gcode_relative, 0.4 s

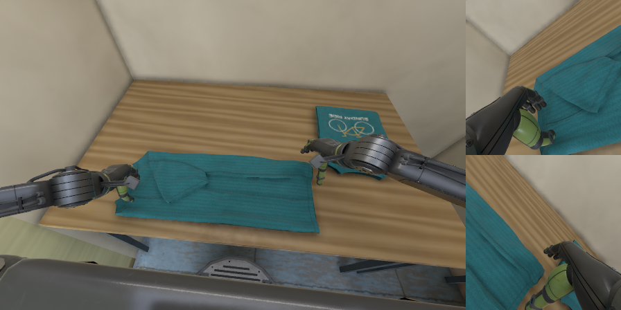R 442 -208 118, 0 0 -100, 97 26 0, 96, tips 15 -12 123, 21 106 124, 4 106 126, -13 107 122, -28 104 102. L 325 345 75, -6 -1 -100, -98 -20 6, 50, tips 15 -15 124, 21 -79 125, 4 -80 125, -13 -80 122, -27 -82 109. Base. Head 6 54. Camera 94 8 629, 58 6 -81, 10 -100 0

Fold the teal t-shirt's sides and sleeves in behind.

T2 G91 G1 X4.6 Y11.2 Z-9.6 A0.4 B-2.3 C4.7 S49.6
